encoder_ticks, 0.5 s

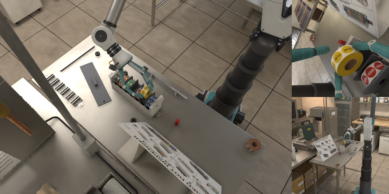R joints -2 79 -35 82 -29 64 -120, 413 -361 157, 18 83 -53, -10 -52 -85, 54, tips 0 -29 197, 32 14 199, -33 14 199. Torso joints 537. Base. Camera 855 -137 998, -43 -22 -88, -48 87 1
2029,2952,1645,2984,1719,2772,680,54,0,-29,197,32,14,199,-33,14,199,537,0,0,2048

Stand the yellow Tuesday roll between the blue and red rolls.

2057,2892,1624,2929,1667,2775,671,40,0,-30,197,20,11,196,-21,11,197,537,0,0,2048
